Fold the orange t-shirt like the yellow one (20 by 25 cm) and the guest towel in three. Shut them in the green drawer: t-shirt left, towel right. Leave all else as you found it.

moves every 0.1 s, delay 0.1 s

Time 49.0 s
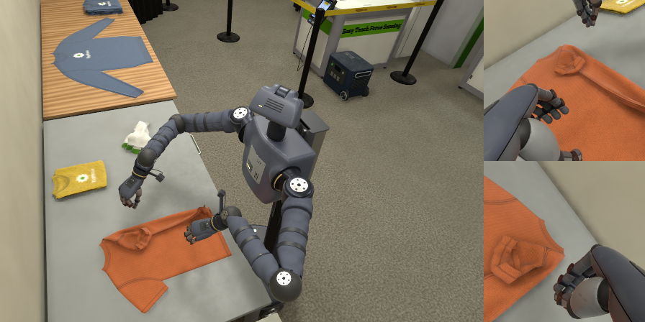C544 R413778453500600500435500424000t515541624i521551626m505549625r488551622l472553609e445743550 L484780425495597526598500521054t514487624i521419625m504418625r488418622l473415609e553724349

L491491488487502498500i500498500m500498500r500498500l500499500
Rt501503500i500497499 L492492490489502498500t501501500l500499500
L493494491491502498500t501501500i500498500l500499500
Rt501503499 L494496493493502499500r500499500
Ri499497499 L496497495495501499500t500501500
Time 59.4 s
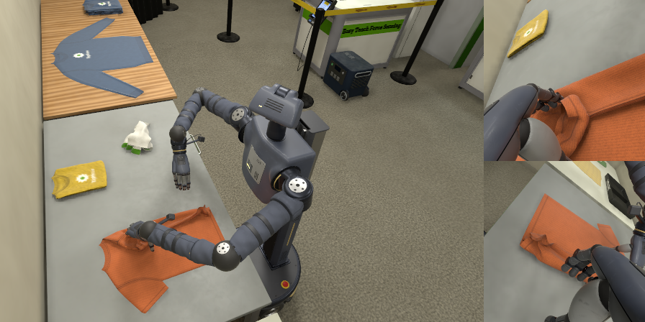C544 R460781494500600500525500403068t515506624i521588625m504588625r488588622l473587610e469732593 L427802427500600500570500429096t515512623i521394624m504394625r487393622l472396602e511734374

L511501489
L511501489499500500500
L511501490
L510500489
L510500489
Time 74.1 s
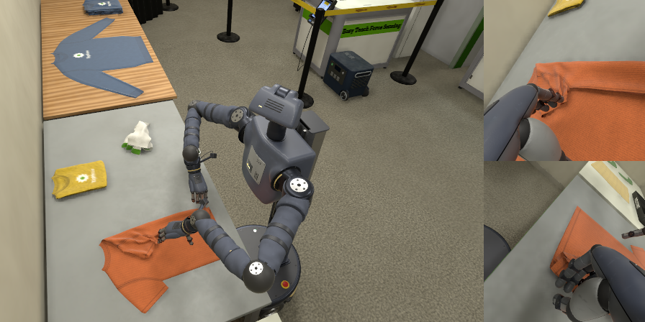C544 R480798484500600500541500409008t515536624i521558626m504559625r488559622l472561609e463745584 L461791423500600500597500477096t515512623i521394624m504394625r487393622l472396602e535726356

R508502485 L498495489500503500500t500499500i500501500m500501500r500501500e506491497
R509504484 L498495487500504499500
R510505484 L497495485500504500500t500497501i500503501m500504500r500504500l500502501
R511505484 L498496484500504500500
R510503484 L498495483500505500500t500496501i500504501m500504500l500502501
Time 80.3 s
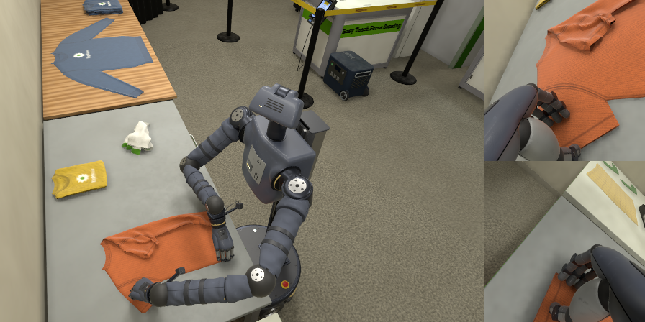C544 R511805419500600499541499409033t515523624i521571626m504571625r488571622l473573609e463773510 L443804370500600500581500442040t515481624i521426626m504425625r488425622l473422609e537734356

L500502500
Rt501500501 L500503500
R500504500
hold
L501503500
hold
Li501499500
L500504499m499499500
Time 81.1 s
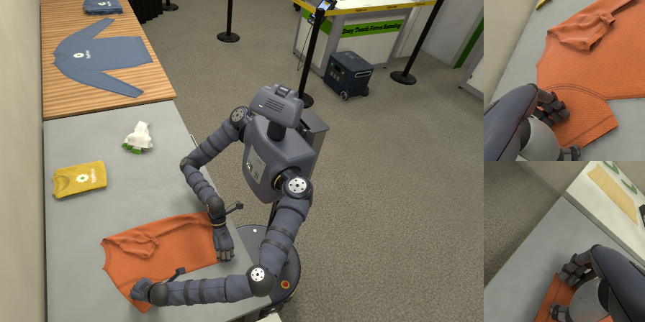C544 R511805419500600499541500409033t514523625i521571625m504571625r488571622l473573609e463772510 L443805370500600501581501442040t515481624i521426625m504426625r488425622l473422609e537734356

hold
R499504501t501502500i500498500m500498501r500498500l500498500 Lt500497500i500502500m500503500r500503500l500504500
Rt501506499i500497499m500499500r500494500l500495500 L500503501t501492499i499504500m500502500r500506500l500507500
R499504502t501512497i500494498m500498499l500495500 L498503501t501483496i499509498m500504499
R499504503t502520495i500490498m500496499r500496500l500496500 L498504502t502473492i499515497m500507498r500505500l500504500
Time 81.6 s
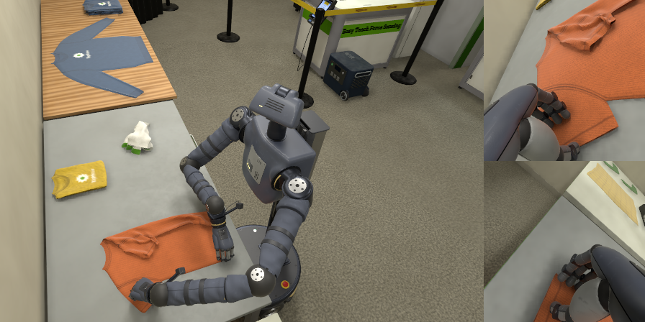C544 R511805420500600499541500409030t515524624i521569625m504570625r488569622l473571609e463772510 L443805370500600501581501442035t515478624i521427625m504427625r488428622l473426609e537734356

R498503503t503524492i499488497m500494498 L498503501t503473490i500516496m500508498r500504500l500503500
R498503503t503523490i499488496m500493498r500498500l500498500 L498502502t502481493i500512497m500508499r500504500l500504500
R498503503t502516493i500490497m500493499r500497500l500497500 L498502502i500510497m500507499r500505500l500505500
R498504503i500489497r500496500l500497500 L497502502t501489496i500511497m501505500r500505500l500505500
R498505503t502515493m500496499l500497500 L497503502t501489495i500512496m501505499r500505500l500505500
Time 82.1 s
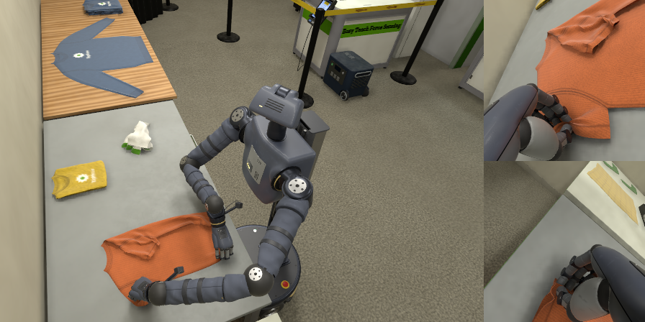C544 R511805421500600499541499409000t517546619i521560623m504561623r488563622l472565609e463773512 L442805371500600501581501442000t517453618i521439623m504439623r488436622l472434609e535734357

R498505504t502516492i499486496m500495499r500497500l500496500 L497503502t501487494i499514496m500505499r500504500l500504500
R498505504r500497500 L497503502r500503500l500503500
R498505504t502517492i499485495m500495499l500497500 L497503502t502485493i499515495m500504499r500502500l500502500
Rt502518491i500484495r500498500 L497504502t502484493i499515495m500505499r500502500l500502500
R497506503t502519491m501495499r500498500l500498500 Lt502483492i499516494r500502500l500502500
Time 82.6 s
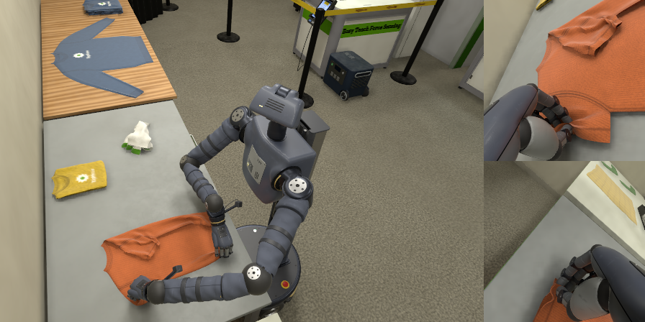C544 R511805422500600498542498409000t516546620i520560624m504558623r488558622l472560609e463773513 L440805372500600501581501442000t517453619i521440624m504442623r488442622l472440609e534735358

Ri500483494m501495498r500498500 L499503501m500505498r500502500l500502500
R498505502t502520490i499483494m500494498r500498500l500498500 Lt502482492i500518494m501506498r500502500l500502500
Rr500498500 L499504500
Ri498482494 Lt502482491r500502500l500502500
Rt503520489i498482493m501494497r500498499l500499500 Lt502480490i499519493m500507497r500502500l500502500
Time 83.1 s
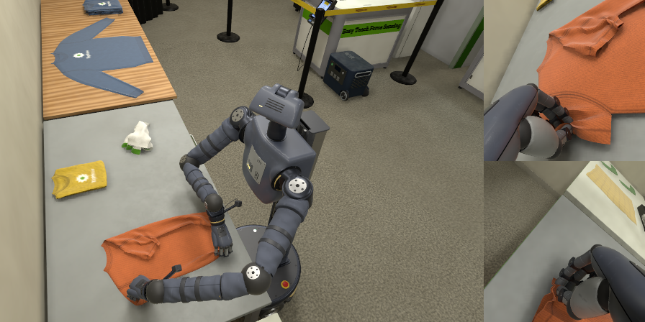C544 R510805422501600498541498409000t516547620i522559625m504558624r488555622l472557609e462773514 L440805373499600501581501442000t517453620i522440625m505443624r488445622l472443609e533735358

Rt503521489m501493497l500498500 L500504501
R498505502i499482493 Lm500507497r500501500l500501500
Rr500499500 Lt502480489i497519492m500508497r500502500l500501500
Ri499481493 Ll500501500
Lt503479489
L500504499i498520492
Ll501501500
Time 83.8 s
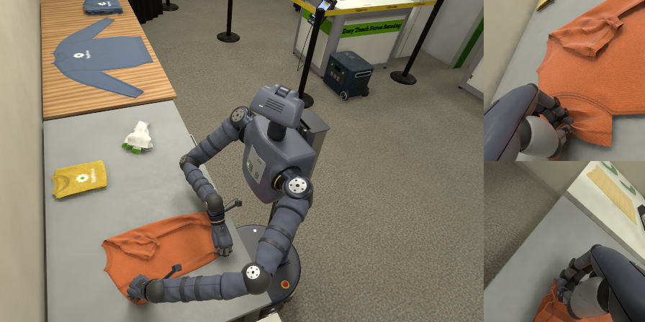C544 R510805423501600498541498409000t515546621i520559625m504557624r488553621l472555609e462773514 L440805373500600501581501442000t516453620i521441626m503444624r488448622l472445609e533735358

Rt504522488m500493497
Lt504479489m501508497l500501500
hold
R498505501r500499500 L500502499499501499500
R498503501500500500500 L500498500
R498501501 L499492501498502498500
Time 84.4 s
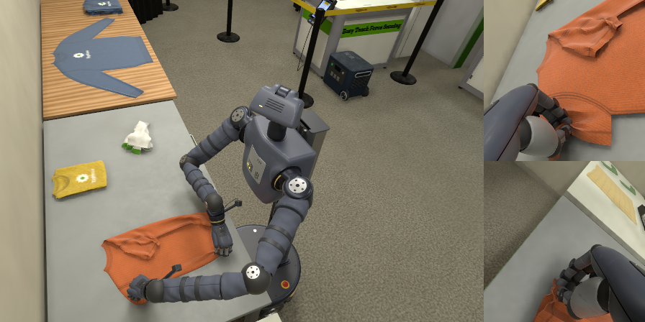C544 R510805423501600498542498409000t515546621i520559625m504557624r488553621l472555609e462773514 L440804373500600500581500441000t514453620i519440626m503444625r488448622l472447609e533734358

R498498502499500499500 L498486502498504498500i501521492r500501500
R498495503497501499500l500499500 L497481504498505498500
R498493503495501498500i500481492 L497480506497505498500i499521491m501509496
R499491504495500498500 L496478509497505497500t504479489l500501500
R498491505495500497500 L495477511498506497500
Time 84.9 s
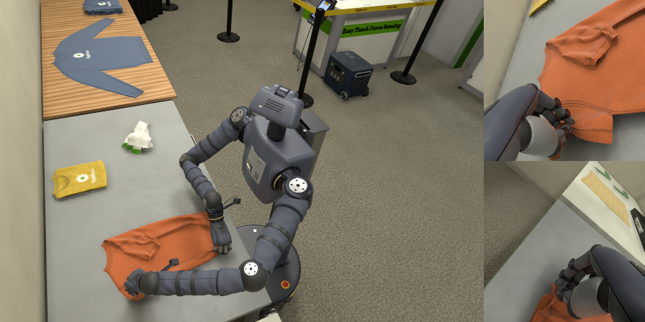C544 R509802423503600493541492409000t515547620i523557625m504556624r488553621l472554609e462773517 L439796375504600496576495435000t514452620i521442626m503444625r488449622l472447609e531730358

R498491506494500497500t504521489 L494478513498506497500t505479489
R497492507494500497500 L493480515498506497500
R497493507494500497500 L492482517497506497500e484486509
R496494508494500497500t504521489i496483493m500492497r500499500 L491483519497506498500e485487509
R496494509494500497500 L491486521498506498500e483489511
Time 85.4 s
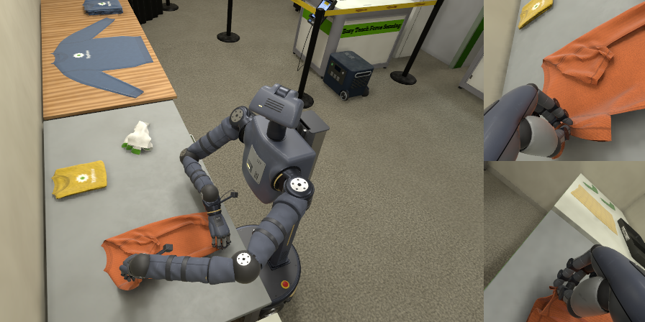C544 R508798426508598483540481410000t515548621i524556625m504557624r488552621l472554609e461774525 L435785382508599491568488428000t513452620i519441626m503443625r488449622l472447609e524724362

R496495509494500497500l501499500 L491489522498506497500
R496496509493500498500t505522488i497482492m501492496r500499500 L489490523497506498500
R496499510494500498500 L490495524497506498500
R495498510494500497500l500499500 L489495523497506498500
R496499510494500497500m502491496 L489497524497506498500
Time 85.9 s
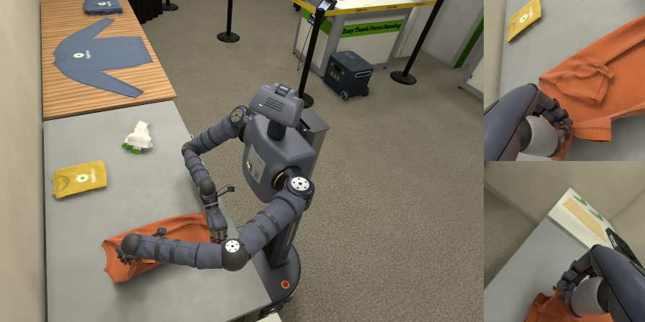C544 R506796431512595471539469413000t511548621i517557625m503557625r488551621l473553609e462774537 L430780394511598485559482421000t513452620i519441626m503443625r488449622l472447609e515720369

R496500510494500497500t508522488 L490499524497506498500
R496500509494500497500 L491501523498506498500
R496501508495500497500 L491503520498505499500
R497501507496500498500 L492505518498504499500
R498502506496500498500 L494505514498504499500
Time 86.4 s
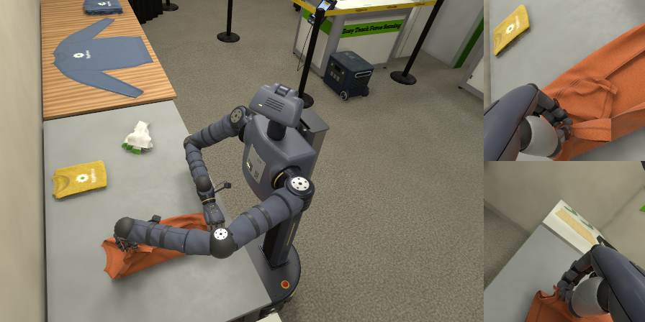C544 R504796435517591462537458417000t511548620i517557625m504558625r488551621l473553609e462772548 L425781405512597480550476417000t513452620i519441626m503443625r488449622l472447609e506720378

R498502504 L495505511498503499500
R498502503498500499500 L497503507
L499501504i500521491
hold
L500500500500501500500
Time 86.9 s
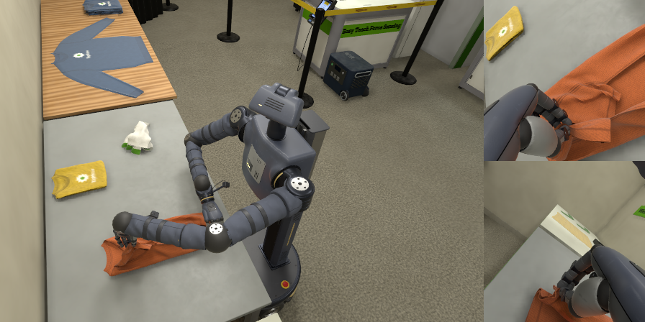C544 R503796437519589458536454419000t511548620i517557625m504558625r488551621l473553609e463771552 L423782410513597477547474416000t511452620i517441626m502443626r488449622l472447609e502721383

hold
hold
Lr500501500
hold
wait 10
R500500501498500499500 L498502504500501500500
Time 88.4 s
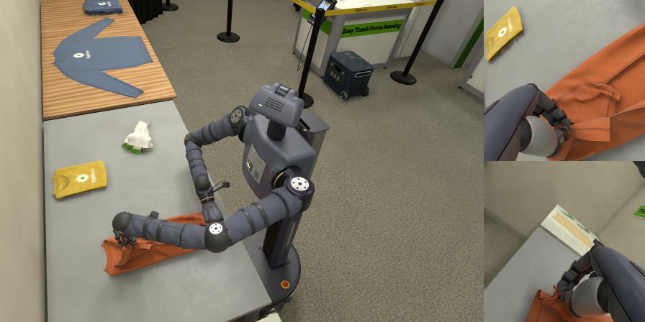C544 R503796437519589458536454419000t511548621i517557625m504558625r488551621l473553609e463771552 L423782409513597477546474415000t511452620i517441626m502443626r488450622l472447609e502721383

R500502503496500498500 L496506508499503500500
R499504505493500497500 L495511513498505499500
R499505506491499496500 L494515516497506498500
R499505507491499496500 L493517517496507498500
R497506506492500496500 L493518515494508498500t507478489
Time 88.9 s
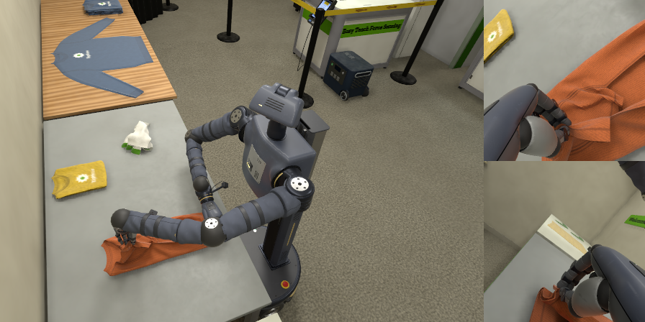C544 R503798439524583449535444425000t511548620i517557625m504558625r488551621l473553609e463770557 L421788415513596473539470413000t511452620i517441626m502443626r488450622l472447609e498723390

R497507505492500496500 L495520513493509498500
R496508505493501497500e509504510 L496521511494509498500m502511495
R498506503494501498500e517513510 L497517508495507499500i503522491
R499503502495500498500e519515509 L499513505496505499500t507478488
R501501501 L500507502
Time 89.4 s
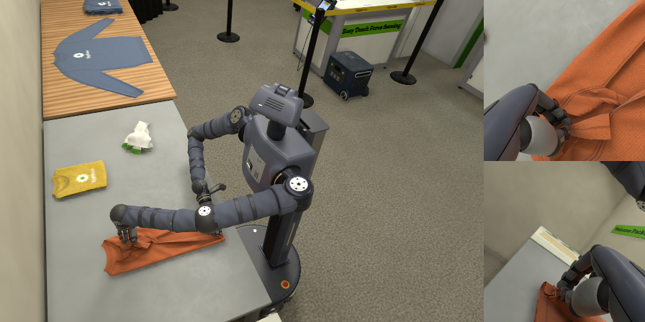C544 R502801441527574439531433432000t511548620i517557625m504558625r488551621l473553609e465769562 L418797420511592462526460412000t513452621i521441626m503442626r488450622l472447609e492728405

Lt505478488l500501500
hold
R500500500
hold
hold
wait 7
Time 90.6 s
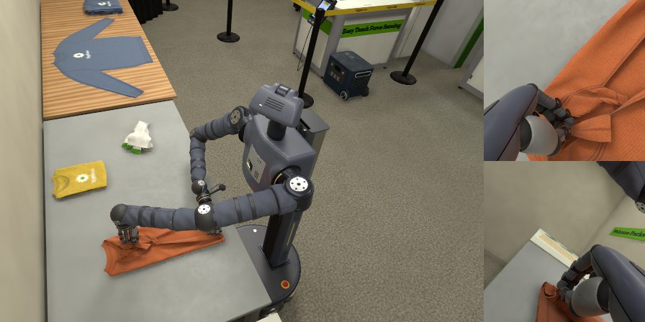C544 R502801441528573438530432433000t511548620i517557625m504558625r488551621l473553609e468771563 L418798421511591461524459412000t514451621i523443626m504442626r488450622l472448609e492729407

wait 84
R499500504 L500500501501500500500
R497500507 L499500501
R496500509 L499500502502500501500
R497500509 L500500502503500501500
L501500500504500501500
R500499501502500501500 L501499499504500502500
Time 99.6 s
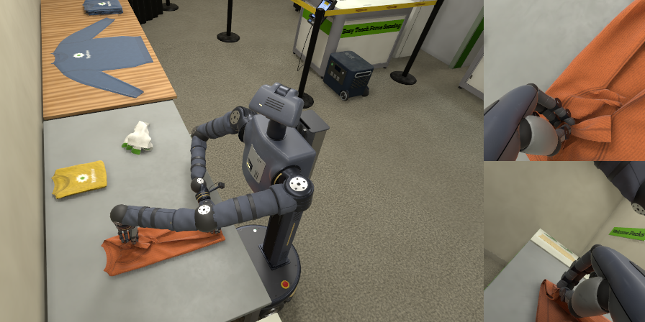C544 R500801444528573438530432433000t511548620i517557625m504558625r488551621l473553609e470771567 L418798421510593463525462411000t514451621i523443626m504442626r488450622l472448609e492730407

R501498499504500502500t507515493i503485494m500492497r500502500l500502500 L501499498505500502500t504486493i497515494m501509496r500499500l500498500
R500498498506500503500t505498501i503494498m500498499r500506500l500506500 L500498498505500501500t502502501i497506498m501503498r500494500l499494500
R500498498507500503500t504487504i502503500m500502500r500508500l500509500e470473486 L500499499505500501500t501514503i498498499m500497499r500493500l500490500
R500497499508500503500t503487504i500502500m500500499r500505500l500506500e474476486 L500498499505500502500t501513504i499500499m500500499r500494500l500494500
R502497499509500504500t503482503i500508500m500506500r500508500l500507500 L501498499506500502500t502518503i499493500m500493500r500492499l500492500
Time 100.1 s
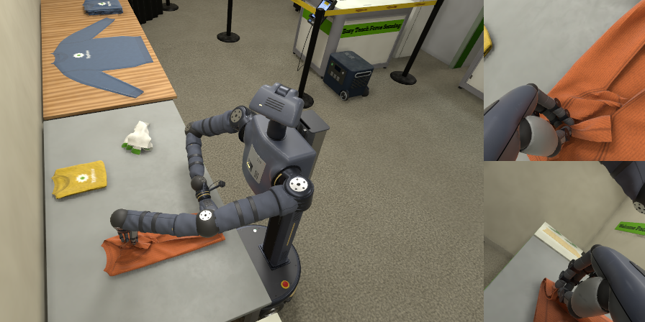C544 R500800444525579444533439428000t513544622i521557625m504558625r488556621l473558609e461763563 L418798421508596472526471408000t514456622i521442626m504442626r488445622l471442609e494730402

R502497498510500505500t501494501i500502500m500502500r500502500l500502500 L501498499506500501500t500507501i500497500m500498500r500495500l501497500
R501497498510501505500t500493499i500507500m500507500r500508500l500507500 L501498499506500501500t500507500i500493500m500493500r500492500l501492500
R500498499510501504500t499500499i500502500m500502500r500502500l500502500 L501499499506500502500t500500499i500499500m500499500r500497500l501497500
R500498498510500504500t499494500i500507500m500507500r500508500l500508500 L501499499506500502500t500505500i500494500m500494500r500493500l500493500
R500498497510500505500t500498500i500503500m500503500r500503500l500503500 L501500499506500502500t500501500i500498500m500498500r500498500l500498500
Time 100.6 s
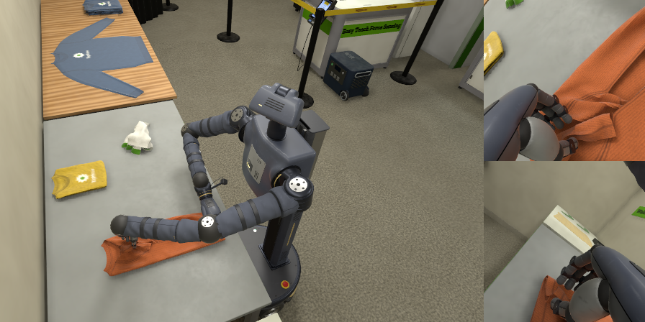C544 R501799444518589459537455419021t515529624i521564625m504565625r488565621l472567609e458763559 L418797421505598482526481405021t515472624i521436625m504435625r488435621l473433609e496732397

R501498497510500505500t500492500i500508500m500508500r500508500l500508500 L501500499506500502500t500506500i500493500m500493500r500494500l500494500
R501499499511500505500t500498500i500502500m500502500r500501500l500501500 L501500499507500502500t500502500i500498500m500498500r500499500l500499500
R501498498511500505500t500492500i500507500m500507500r500507500l500507500 L501500500507500502500t500507500i500494500m500494500r500494500l500494500
R501498498511500505500t500498500i500502500m500502500r500502500l500502500 L501500500507500502500t500502500i500498500m500498500r500498500l500498500
R502498498511500505500t500493500i500507500m500507500r500507500l500507500 L501500499507500502500t500506500i500495500m500495500r500494500l500494500e502502495
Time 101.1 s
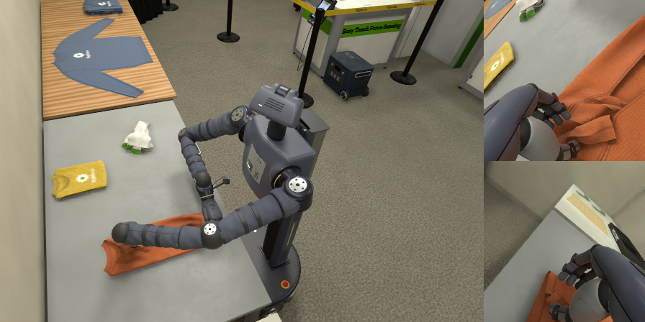C544 R501799444510597477540475412035t515522624i521572625m504572625r488572621l472574610e456763550 L419797421501600494527494404033t515477624i521429625m504429625r488429622l472427609e498735394

R502499498511500505500t500498500i500502500m500502500r500502500l500502500 L501500499507500502500t500502500i500498500m500498500r500498500l500498500
R501499497511500505500t500495500i500504500m500504500r500505500l500505500 L501500500507500502500t500504500i500496500m500496500r500496500l500496500
R501500498512500505500r500503500 L502500501507500502500l500498500
R500500499513500506500m500502500 L502500502508500502500
R500500501514500507500i500501500 L501501505509500502500
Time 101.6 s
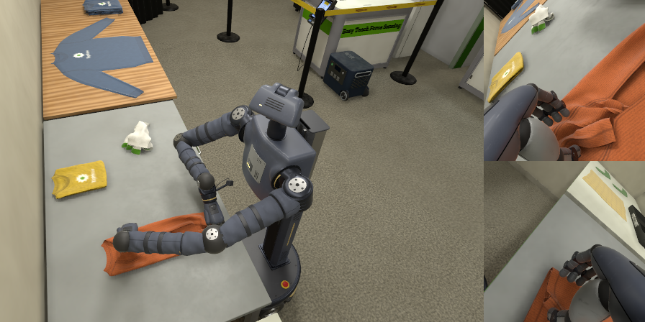C544 R501799443501600497541497409048t515515624i521578625m504578625r488579622l472581610e452761536 L419797422497600507527507404044t515482624i521424625m504423625r488423622l472421609e500737391

R499500504515500507500 L500502509509500502500
R497500507515500507500 L499502513508500502500
R496500509513500505500 L498502515506501502500
R496500510509500504500 L498502516505500501500
R495501511506500503500 L498502518
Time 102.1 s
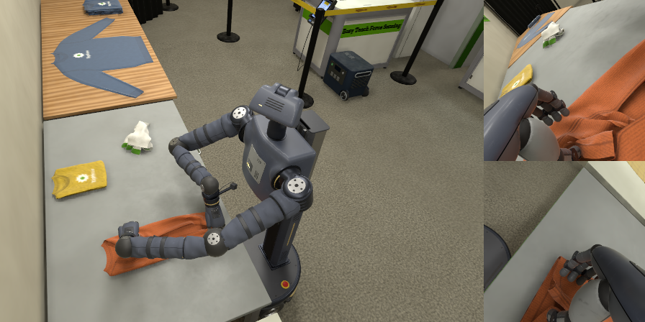C544 R499799447490597523540525412050t515514624i521579625m504579625r488580621l472582610e449756523 L419798427494598521526522406045t515483624i521423625m504423625r488423622l472421609e501742392

R494501513504500502500 L498501519502499501500
R494501515503500501500 L497500521501498501500
R493500516 L497501522501498500500
R493500516501500501500 L498500521500497500500
R493500515501500501500 L499500518500496500500
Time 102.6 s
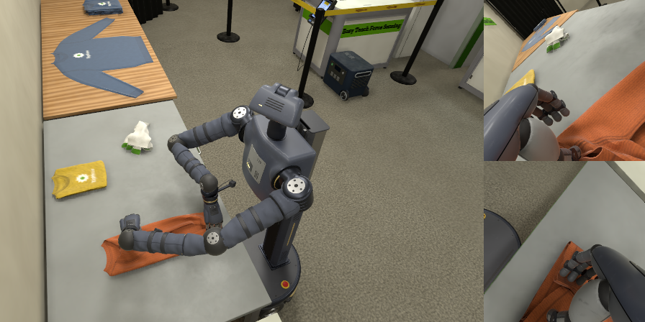C544 R496799454487595530539533414050t515514624i521579625m504579625r488580621l472582610e448754526 L417799438492597525528526407045t515483624i521423625m504423625r488423622l472421609e501744395

R494500514 L500499513500496500500e503499495
R495498512500500499500 L502498510500496500500e503498492
R495494511497502498500 L502493508499494500500e506495487
R494489510495504498500 L503489507498492499500
R494485509492506498500 L503484506498491499500
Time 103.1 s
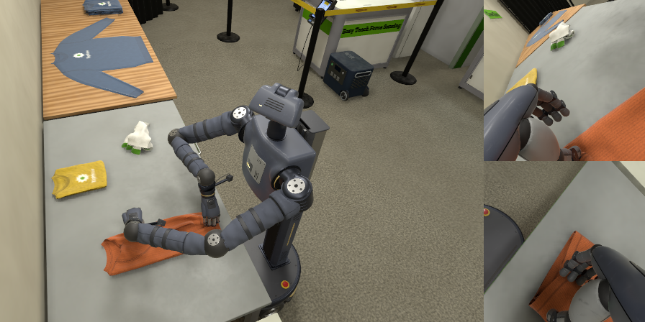C544 R493798461487595529538532413050t515514624i521579625m504579625r488580621l472582610e447752535 L417798445491597523535525410045t515483624i521423625m504423625r488423622l472421609e502744391

R495483509491507497500 L504482506498491499500
R495483508490507496500 L503481505497491499500
R495484506491506496500 L503483503497491498500
R497487504492506497500 L503486502498492499500
R498490503494505498500 L502489501499494499500
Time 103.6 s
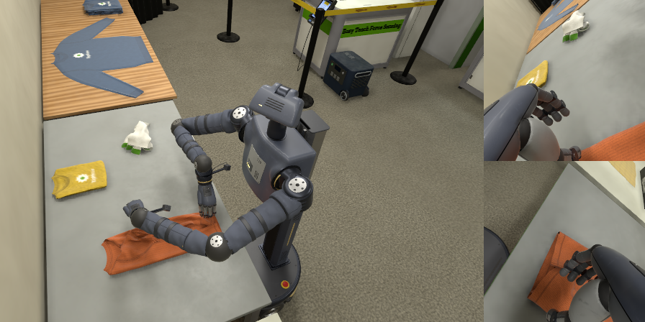C544 R490790465495599514529515405050t515514624i521579625m504579625r488580621l472582610e448750551 L419789447490598517551519416045t515483624i521423625m504423625r488423622l472421609e504736384

R499494502 L501493501499497499500
R499498501499501500500 L500497500
hold
hold
R496498502499501499500 L500498494499498499500e501493497
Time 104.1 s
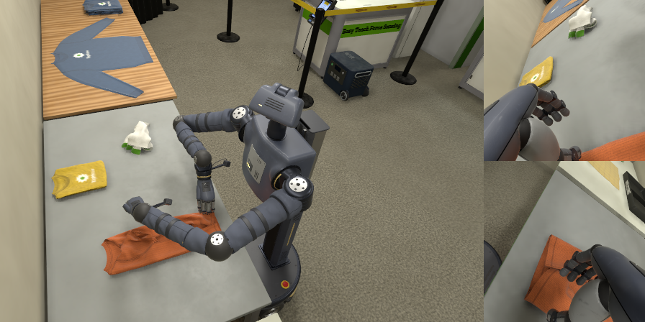C544 R489787466497600508524509403050t515514624i521579625m504579625r488580621l472582610e450749556 L419786448490598515556518419045t515483624i521423625m504423625r488423622l472421609e504732383

R490496505499503499500 L501497488499495498500e502490494
R484495508498504499500 L500495481498492497500e503488492
R481494509498505499500 L500495478498491496500e505488491
R476494511498507498500 L499494473498489495500e506486490
R472493511497509498500 L499494470498488494500
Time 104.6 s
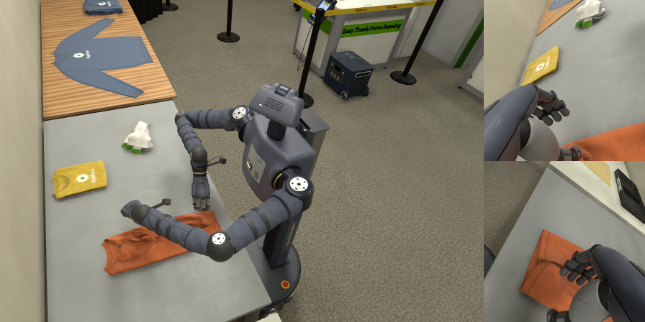C544 R484785469500600506519506402050t515514624i521579625m504579625r488580621l472582610e451746564 L419784440493599511564513424045t515483624i521423625m504423625r488423622l472421609e506727379

R469492509497510498500 L499494469498486494500
R468493507498510498500 L499494469498486494500
R468494503498511498500 L498495470498486495500
R469496499498511498500 L498497471499486495500
R469498494499511498500 L497497474500486496500
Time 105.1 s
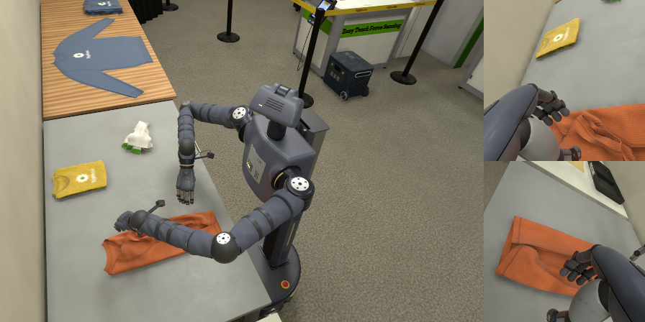C544 R468781473504600501501501400050t515514624i521579625m504579625r488580621l472582610e455740575 L419781424501600507582503442045t515483624i521423625m504423625r488423622l472421609e509721375

R469499490500512498500 L496499475501485497500e504490495
R469499486500513498500 L496500476501485498500
R468500484500514498500e492502485 L496500476502485498500
R466500483500514498500e491501483 L496501477502485498500
R465500482500514498500e491502481 L495500478502484499500
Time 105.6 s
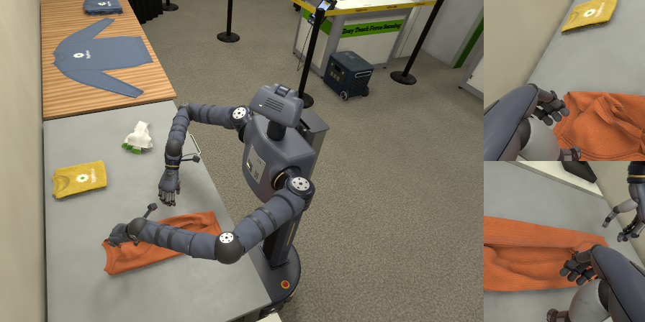C544 R451781467509600499478500402050t515514624i521579625m504579625r488580621l472582610e453741571 L417781411505599510594499466045t515483624i521423625m504423625r488423622l472421609e511717372

R464500481500515498500e491504479 L495501480503484499500
R463500481500515498500e491503477 L496501481503485499500
R463500480500515498500 L496502484502487499500
R464500480500514498500 L495501487501488499500
R466501480500513498500 L494502491501490499500
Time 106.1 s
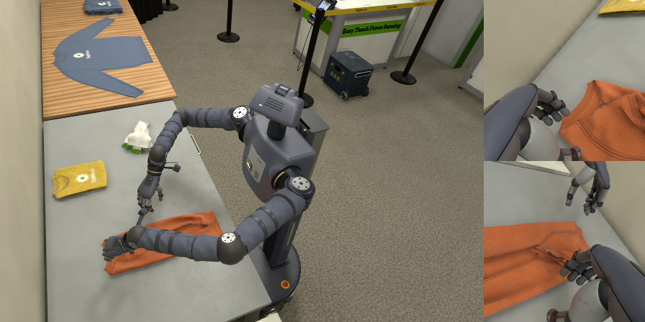C544 R432781457513599496453503412050t515514624i521579625m504579625r488580621l472582610e448742559 L415781400503599516600498493045t515483624i521423625m504423625r488423622l472421609e513715371

R466500480500512499500l500499500 L494502494500492499500
R467501479500511499500 L494503497500493499500
R468503479500510499500t500502500i500499500r500499500 L494503497500493499500
R469505478500510500500t500501500m500499500 L495504497500493499500
R470506476500510500500m500499500r500498500l500499500 L495505498500494500500
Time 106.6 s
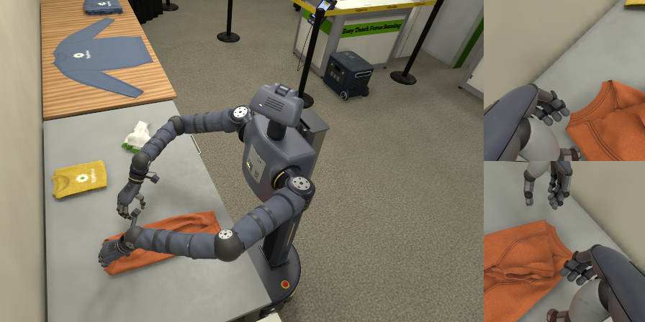C544 R414782446516599494436505424049t515515624i521579625m504579625r488580621l472581610e444743544 L411782397502598518599496509045t515483624i521423625m504423625r488423622l472421609e510714373

R472508475499509500500t500505500i500497500m500498500r500499500e497498468 L496505499500495500500
R474508476499508500500t500501500i500499500m500499500r500499500 L496506499500496499500
R478507479499507500500t500505500i500497500m500498500 L497506500500497499500
R481507482500506500500t500499500i501500500m500499500r500499500l500499500 L498505501
R485505485500504501500i500501500 L499503500500499500500
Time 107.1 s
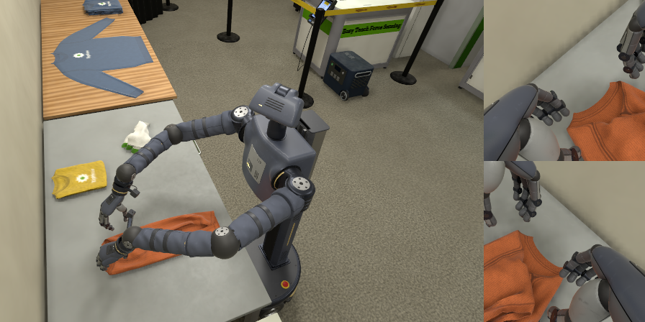C544 R399785433516598490425506435044t515518624i521576625m504577625r488578622l472580610e443743527 L409785397502598518598495518045t515483624i521423625m504423625r488423622l472421609e508715376

R489503488499503501500i500501500 L499503500
R494502494
hold
R500500500500500500500 L500499501
hold
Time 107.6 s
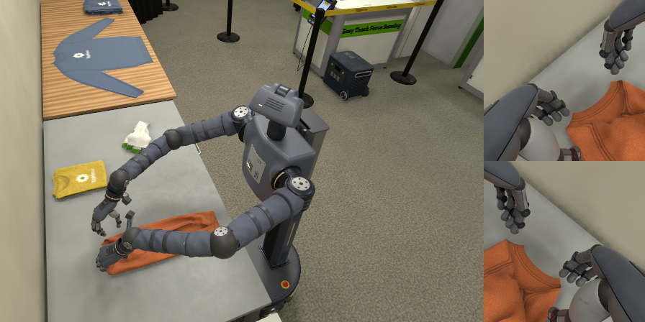C544 R394787428515598489422505438045t515517624i521577625m504576625r488578622l472580610e444742520 L409787397502598518598495519045t515483624i521423625m504423625r488423622l472421609e507716376

hold
R501505500 L500506500
R501511499 L500512501
R501518499 L500518501
R501521498 L499521500
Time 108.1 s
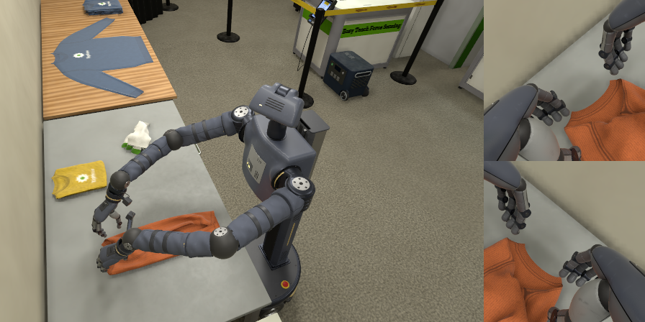C544 R395789428515598489422506438045t515517624i521577625m504576625r488578622l472580610e444743519 L409789397502598518598494519045t515483624i521423625m504423625r488423622l472421609e507718377

R501523498500501501500 L500524500e497511505
R502522498 L500523501499500501500
R502519498 L500520501
R501515499 L500515501
R500508499 L500508500
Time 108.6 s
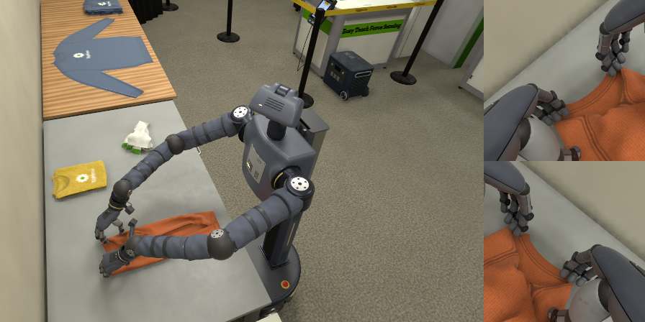C544 R395801427515598489421505439045t515517624i521577625m504576625r488578622l472580610e447748518 L408801397501598517598495519045t515483624i521423625m504423625r488423622l472421609e506724379

hold
hold
hold
L500500500
R501502500 L500502500
R501503500
